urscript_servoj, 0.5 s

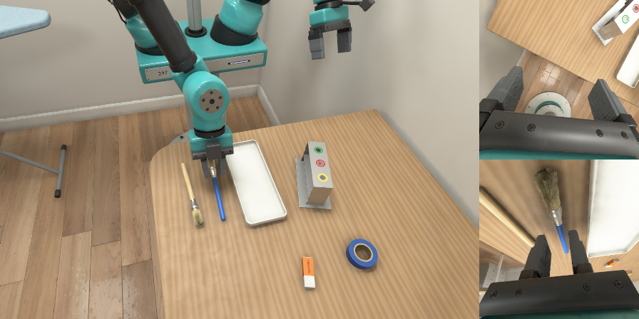R joints -10 47 117 -91 24 99, 651 -106 833, 33 -3 -94, 8 100 0, 29. L joints 3 11 129 101 -19 80, 465 277 989, 54 7 -84, 26 -96 9, 94. Camera 1055 -198 1390, -58 23 -78, 31 95 5
servoj([-0.1755, 0.8180, 2.0442, -1.5904, 0.4129, 1.7264]) # right
rq_move(178) # right
servoj([0.0515, 0.1911, 2.2575, 1.7646, -0.3347, 1.3990]) # left
rq_move(0) # left

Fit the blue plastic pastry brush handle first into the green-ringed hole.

servoj([-0.1405, 0.8787, 2.0120, -1.6868, 0.4048, 1.7944]) # right
rq_move(179) # right
